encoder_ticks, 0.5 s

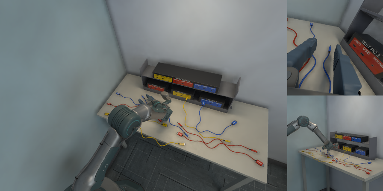R joints 19 53 89 -87 -65 -145, 753 -12 57, 58 76 -30, 81 -59 8, 52. Torso joints 26. Base. Camera 128 -377 945, 54 34 -77, 38 -91 -13
2265,2649,3064,1063,1309,398,52,26,0,0,2048

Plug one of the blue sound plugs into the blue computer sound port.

2249,2665,3044,1069,1316,396,28,26,0,0,2048
